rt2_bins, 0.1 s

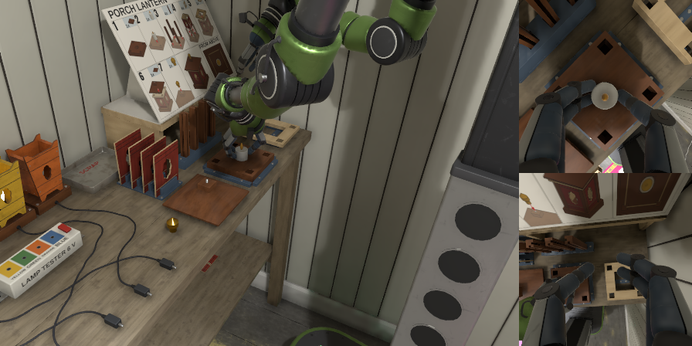R 584 -259 230, 42 6 -91, 14 -99 0, 32, tips 0 -25 145, 12 24 147, -12 24 147. L 486 -121 51, 29 -24 -93, -66 -75 -1, 29, tips 0 23 145, 12 -22 146, -12 -23 146. Base. Camera -115 742 668, 44 -71 -55, -83 -56 6

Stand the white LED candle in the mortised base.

0 128 128 128 128 128 128 190 128 128 128 128 128 128 128 128 128 128 128 128 128 128 128 190 128 133 129 128 124 128 128 123 129 128 128 128
